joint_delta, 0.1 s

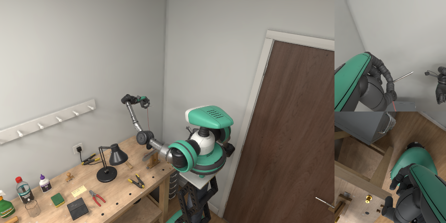R joints -18 26 9 113 57 -87 102, 338 -217 91, 19 91 -37, -1 -37 -93, 6, tips 18 32 106, 18 62 108, 6 44 74, -10 40 66, -22 40 59. L joints 85 7 -25 45 92 -96 -22, 541 1 548, -34 -46 -82, -37 87 -33, 0, tips 17 -39 106, 19 -52 109, 7 -45 63, -10 -43 56, -22 -42 51. Torso joints 457. Base. Camera -566 968 1406, 58 -62 -52, -72 -70 3

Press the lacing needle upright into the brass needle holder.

R500500501503500498502499t500500500i500500500m500500500r500500500l500500500 L503525416512541486424500t503483489i504516488m500500500r500500500l500500500 T498 B500500500
